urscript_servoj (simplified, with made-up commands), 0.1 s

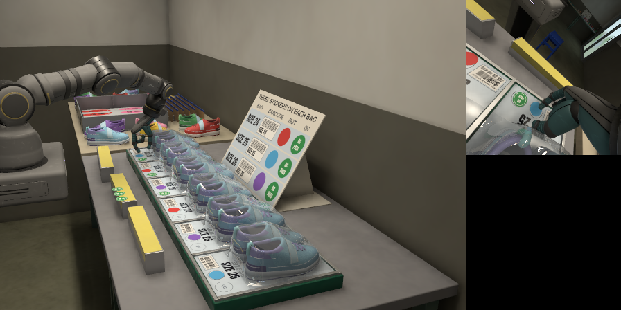R joints -19 75 41 45 -20 84 -124, 448 319 31, 21 -4 -98, -96 20 -21, 10, tips 12 28 104, 18 64 106, 6 37 62. Torso joints 583. Base. Camera 171 -1262 505, 34 89 -30, 93 -36 1
servoj([-0.3352, 1.3057, 0.7081, 0.7884, -0.3507, 1.4606, -2.1722])
rq_move(224)
set_thumb([0.012, 0.028, 0.104])
set_index([0.018, 0.064, 0.106])
set_middle([0.006, 0.037, 0.062])
set_torso([0.583])
set_base([0.000, 0.000, 0.0000])

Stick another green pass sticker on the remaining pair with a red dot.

servoj([-0.3317, 1.2964, 0.7088, 0.8060, -0.3525, 1.4507, -2.1718])
set_index([0.015, 0.063, 0.105])
set_middle([0.005, 0.037, 0.062])
